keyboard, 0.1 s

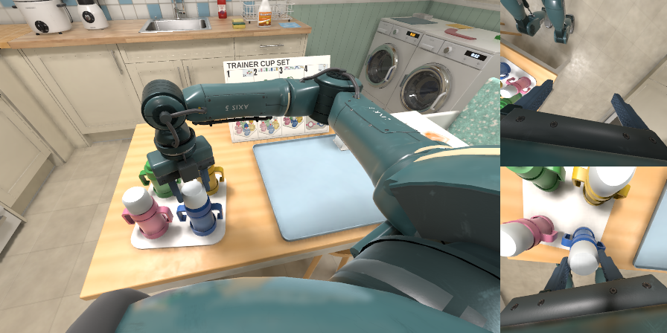R -129 362 284, 1 100 -1, 85 0 52, 52. L -429 148 -73, 0 100 0, -85 0 -53, 110. Base. Head -32 45. Camera 520, 0 71 71, 100 0 0

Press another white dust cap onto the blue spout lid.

R> f6 x11
